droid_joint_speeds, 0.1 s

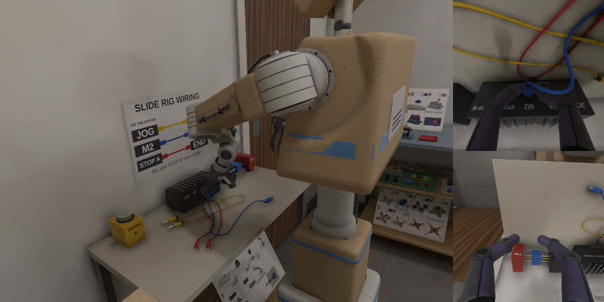R joints 106 47 -123 124 -63 -13 72, 359 -308 162, 20 1 -98, 0 100 1, 30, tips 0 -24 146, 0 23 147. L joints 71 -8 -108 61 -54 -37 64, 483 24 45, 50 -1 -86, 0 100 -1, 9, tips 0 13 145, 0 -13 146. Torso joints 625. Base. Camera -203 730 550, 60 -73 -32, -78 -62 -6

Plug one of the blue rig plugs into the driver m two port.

[0.00, -0.01, 0.00, -0.01, 0.00, 0.01, -0.01, 0.76, 0.000, 0.000, 0.000, 0.000, 0.000, 0.000, 0.00, -0.03, 0.00, -0.12, 0.05, 0.06, -0.08, 1.00, 0.000, 0.000, 0.000, 0.000, 0.000, 0.000, 0.000, 0.000, 0.000, 0.00]
